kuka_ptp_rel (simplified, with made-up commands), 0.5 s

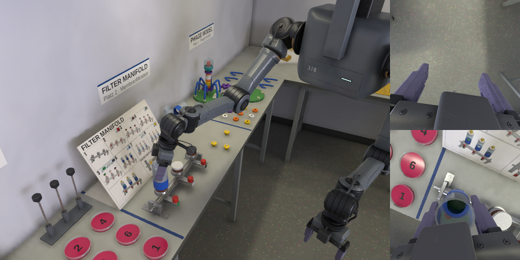R joints 41 6 -10 61 -5 -88 43, 695 -269 173, 25 -16 -96, -55 -83 0, 58. L joints 1 1 2 100 6 -102 -8, 437 275 61, 0 0 -100, 0 -100 0, 94. Torso joints 524. Base. Camera 1116 437 904, -54 -63 -56, -76 65 0

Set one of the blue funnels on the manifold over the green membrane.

R: PTP_REL {A1 -0.52, A2 0.00, A3 -0.56, A4 -2.28, A5 0.43, A6 2.78, A7 0.15}
R: GRIP(46.4)
L: PTP_REL {A1 -0.06, A2 0.00, A3 0.01, A4 0.05, A5 0.00, A6 -0.01, A7 -0.01}
